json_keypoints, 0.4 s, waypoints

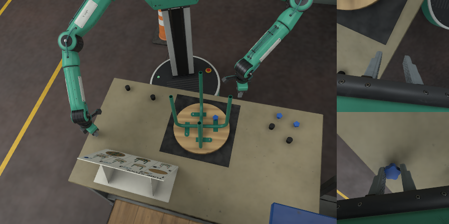R 605 -550 26, 0 0 -100, 71 71 0, 28. L 508 287 120, -1 -1 -100, -100 7 1, 42. Base. Camera 1319 -6 1431, -49 -7 -87, 7 99 -12
{"right": {"points": [605.3, -550.1, 146.0, 588.1, -566.8, 25.9, 622.3, -532.5, 26.0]}, "left": {"points": [509.6, 288.2, 239.9, 477.1, 289.5, 120.2, 539.4, 284.8, 119.6]}, "base": [0.0, 0.0, 0.000]}

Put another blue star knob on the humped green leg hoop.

{"right": {"points": [605.2, -550.1, 264.9, 591.6, -563.6, 144.8, 618.8, -536.2, 144.9]}, "left": {"points": [509.5, 288.2, 340.6, 476.9, 289.4, 220.9, 539.3, 284.8, 220.3]}, "base": [0.0, -0.1, 0.000]}
